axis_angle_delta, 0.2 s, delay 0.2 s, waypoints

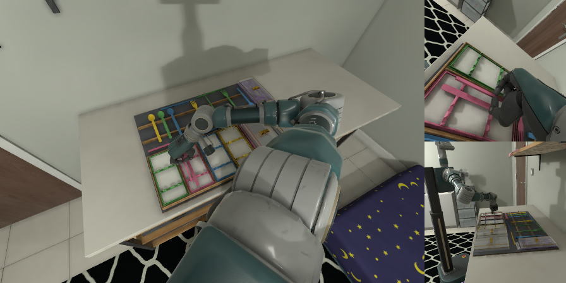R 369 -268 50, -1 -2 -100, 58 81 -3, 0, tips 17 37 106, 19 54 108, 7 44 65, -10 42 58, -21 41 52. Base. Head -56 55. Camera 92 -65 656, 32 -47 -82, -83 -56 0

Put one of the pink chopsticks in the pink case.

position: -0.9 1.3 -0.9; rotation: -0.02 0.44 -0.90 0.7; thumb: 0.0 0.4 -0.2; index: 0.0 -0.4 -0.1; middle: 0.0 0.0 0.0; ring: -0.1 0.0 0.0; little: 0.1 0.0 0.0
base: 0.0 0.0 0.0
head: 0.1 0.0
